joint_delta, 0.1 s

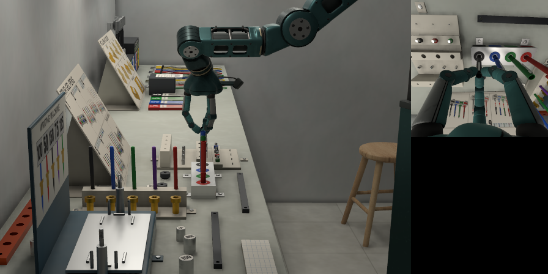R joints -67 43 46 -35 -110 -63, 320 426 134, 0 1 -100, -57 82 1, 7, tips 0 -13 152, 10 6 151, -9 5 152. Torso joints 792. Base. Camera -1227 1226 564, 86 -45 -25, -46 -89 1

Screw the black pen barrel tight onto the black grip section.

R516564371579465689493t500510495i489494494m512493493 B500500500
